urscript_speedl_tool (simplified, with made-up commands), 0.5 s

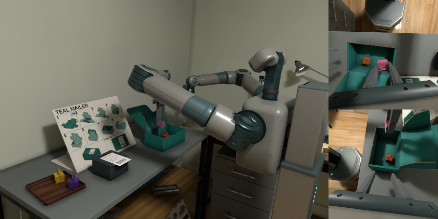R 122 476 1502, -27 90 -34, -79 0 61, 59. L -1 446 1343, 0 100 -1, -38 -1 -92, 34. Camera 1369, 1 27 96, 100 -5 0

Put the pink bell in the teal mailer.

right: speedl(in_tool([-0.001, 0.000, 0.000, 0.00, 0.00, 0.00]), a=5)
right: rq_move(138)
left: speedl(in_tool([0.067, -0.143, 0.098, 0.00, -0.01, 0.42]), a=5)
left: rq_move(198)
